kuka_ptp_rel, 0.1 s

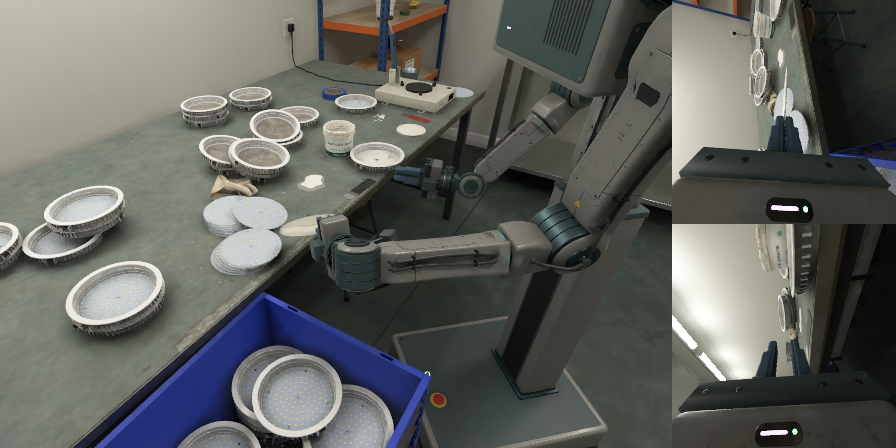R joints -43 4 88 40 53 -114, 224 -372 802, 88 -47 2, 2 0 -100, 18. L joints 5 -7 88 61 -83 7, 513 -6 897, 13 -92 -37, -8 36 -93, 1. Torso joints 881. Camera 607 657 1412, -15 -79 -59, -98 19 -1

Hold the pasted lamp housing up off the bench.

R: PTP_REL {A1 -0.50, A2 0.89, A3 -0.52, A4 3.90, A5 2.00, A6 -0.98}
L: PTP_REL {A1 -0.11, A2 -0.04, A3 3.33, A4 -3.54, A5 -1.66, A6 2.90}
L: GRIP(0.0)
